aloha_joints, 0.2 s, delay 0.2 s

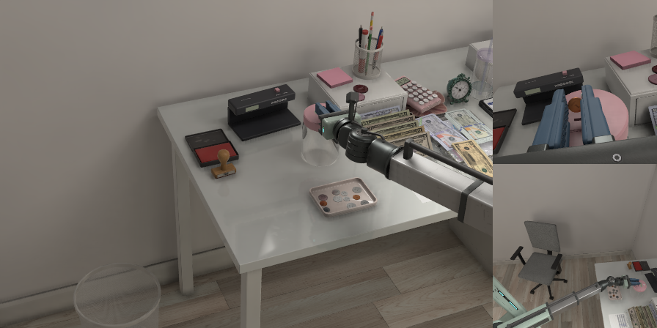R joints -69 87 180 173 -79 -26 -99, 508 944 173, 72 68 -14, 69 -73 0, 18. Camera -1183 415 1353, 72 32 -61, 41 -91 1
[-1.210, 1.515, 0.180, 0.173, -1.373, -0.460, -1.727, 0.19]

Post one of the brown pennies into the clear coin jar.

[-1.208, 1.512, 0.179, 0.173, -1.387, -0.465, -1.704, 0.16]
